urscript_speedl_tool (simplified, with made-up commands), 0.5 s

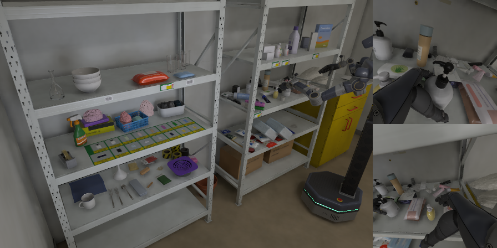R 1370 729 2459, -66 71 -24, -34 0 94, 96, tips 15 -12 123, 21 106 124, 4 106 125, -13 107 122, -28 104 102. L 1001 863 2393, 52 64 57, 74 0 -68, 94, tips 15 8 124, 24 -102 126, 6 -101 126, -10 -40 66, -21 -39 60. Base. Camera 942, 0 47 88, 100 0 0

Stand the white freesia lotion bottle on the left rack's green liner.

right: speedl(in_tool([0.000, 0.000, 0.000, 0.00, 0.00, 0.00]), a=5)
right: rq_move(0)
right: set_thumb([0.000, 0.000, 0.000])
right: set_index([0.000, 0.000, 0.000])
right: set_middle([0.000, 0.000, 0.000])
right: set_ring([0.000, 0.000, 0.000])
right: set_little([0.000, 0.000, 0.000])
left: speedl(in_tool([0.001, -0.001, 0.002, 0.00, 0.00, 0.00]), a=5)
left: rq_move(40)
left: set_thumb([0.000, -0.018, 0.000])
left: set_index([0.000, 0.012, 0.001])
left: set_middle([0.000, 0.013, 0.000])
left: set_ring([0.000, 0.000, 0.000])
left: set_little([0.000, 0.000, 0.000])
set_base([0.000, 0.000, 0.000])
